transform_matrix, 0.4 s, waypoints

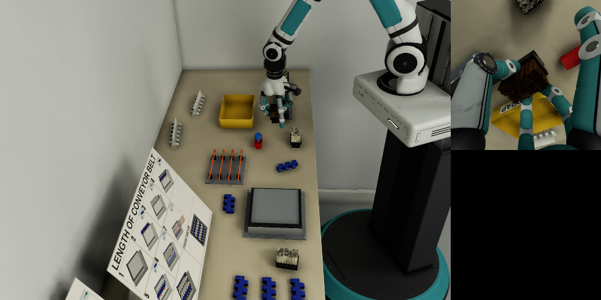R 389 -252 93, 0 0 -100, 91 -41 0, 32, tips 0 -26 146, 89 -29 145, 13 20 146, -12 19 145, -89 -29 145. Base. Camera 942 1064 1056, -20 -75 -62, -95 31 -6
matrix: 0.410 0.912 0.004 0.389 0.912 -0.410 -0.002 -0.252 -0.001 0.005 -1.000 0.093; gripper: 0.032; thumb: 0.000 -0.026 0.146; index: 0.089 -0.029 0.145; middle: 0.013 0.020 0.146; ring: -0.012 0.019 0.145; little: -0.089 -0.029 0.145
base: 0.000 0.000 0.000

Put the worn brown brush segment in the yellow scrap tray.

matrix: 0.414 0.910 -0.002 0.454 0.910 -0.414 -0.002 -0.321 -0.002 -0.001 -1.000 0.099; gripper: 0.018; thumb: 0.000 -0.005 0.135; middle: 0.013 0.002 0.138; ring: -0.013 0.002 0.138
